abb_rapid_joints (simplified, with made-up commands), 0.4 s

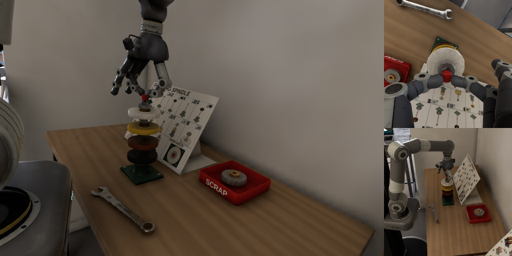R joints -8 5 41 106 -23 82 -102, 355 342 264, -4 5 -100, -60 80 7, 13, tips 0 -21 157, 30 95 177, 0 15 160, -30 94 176. Torso joints 630. Camera 199 -324 374, 42 86 -28, 91 -41 11
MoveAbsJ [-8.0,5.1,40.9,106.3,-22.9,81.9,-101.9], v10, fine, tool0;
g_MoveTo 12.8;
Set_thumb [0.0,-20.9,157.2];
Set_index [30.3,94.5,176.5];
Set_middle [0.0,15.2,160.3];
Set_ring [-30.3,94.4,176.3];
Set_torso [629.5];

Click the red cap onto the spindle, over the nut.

MoveAbsJ [-8.0,5.0,40.9,106.2,-22.9,82.0,-102.0], v10, fine, tool0;
g_MoveTo 9.4;
Set_thumb [0.0,-19.7,156.4];
Set_index [30.3,96.3,175.9];
Set_middle [0.0,14.3,159.5];
Set_ring [-30.3,96.3,174.8];
